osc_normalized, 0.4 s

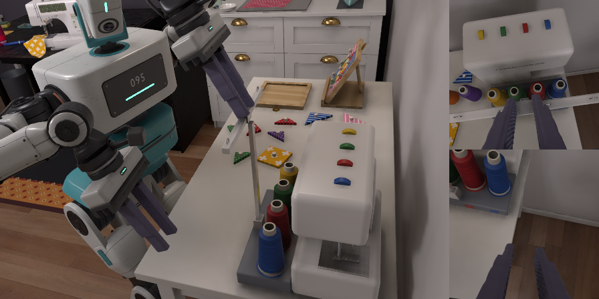R 469 -277 180, 40 15 -91, 36 -93 0, 30. L 516 -63 353, 43 14 -89, 30 -95 0, 24. Base. Camera 900 -585 703, -53 63 -56, 80 59 -11

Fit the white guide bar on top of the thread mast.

[0.000, 0.000, 0.000, 0.000, 0.000, 0.000, 0.53, 0.051, 0.013, -0.012, 0.000, 0.000, 0.000, 1.00, 0.000, 0.000, 0.000]
